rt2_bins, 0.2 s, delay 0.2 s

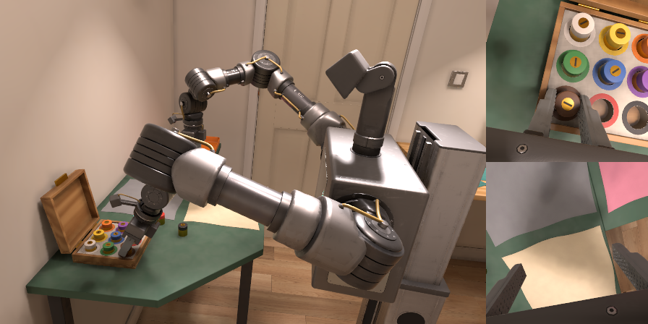R 570 -304 150, 0 0 -100, 0 -100 0, 110. L 621 88 42, 47 6 -88, 12 -99 0, 28. Base. Camera 204 772 642, 15 -90 -40, -98 -19 7

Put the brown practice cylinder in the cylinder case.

0 128 128 128 128 128 128 0 128 128 128 128 128 128 155 128 128 128
